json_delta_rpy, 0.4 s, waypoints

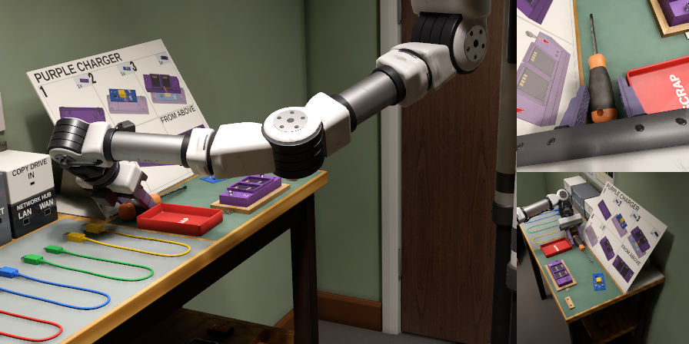R 794 92 23, -22 -68 -70, -95 31 0, 42. Camera 293 1515 518, 18 -94 -29, -98 -18 -5

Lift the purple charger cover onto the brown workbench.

{"arm": {"position": {"x": -26.8, "y": -13.0, "z": 58.7}, "rotation": {"roll": 6.4, "pitch": -1.7, "yaw": -0.6}, "grip": 0.69}}
